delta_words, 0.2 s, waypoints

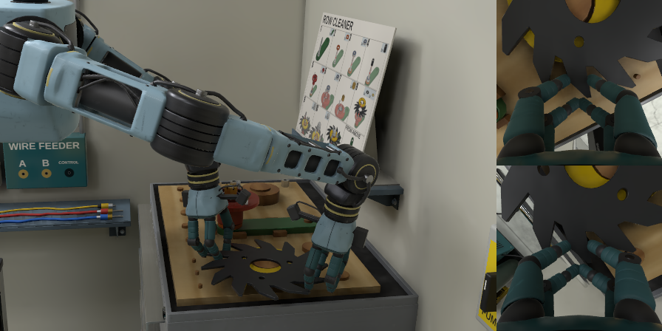R 150 519 977, -14 99 6, 39 0 92, 19, tips 18 -17 130, 19 18 131, -19 5 126, -19 -5 126. L -50 519 1090, 15 99 -6, -39 0 -92, 19, tips 19 17 131, 19 -18 132, -19 -5 128, -19 5 128. Base. Camera 563, 1 30 95, 100 -4 0

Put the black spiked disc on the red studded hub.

R right 1 up 13 tipaway 0 close 15t500523489i500466481m500480487r500520487 L up 13 tipaway 0 close 15t500475488i500539477m500525483r500475483
